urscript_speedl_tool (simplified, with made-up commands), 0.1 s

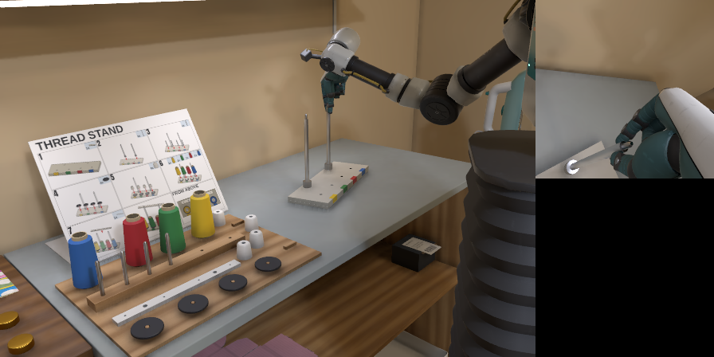R 172 305 1451, -1 100 0, -11 0 99, 0, tips 14 36 124, 16 57 125, 7 45 63, -10 43 56, -22 41 51. Base. Camera 523, -2 34 94, 100 5 0

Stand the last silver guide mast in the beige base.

speedl(in_tool([0.002, -0.001, 0.004, -0.04, -0.08, 1.78]), a=5)
rq_move(255)
set_thumb([0.015, 0.000, 0.001])
set_index([0.000, 0.000, 0.000])
set_middle([0.000, 0.000, 0.000])
set_ring([0.000, 0.000, 0.000])
set_little([0.000, 0.000, 0.000])
set_base([0.000, 0.000, 0.00])
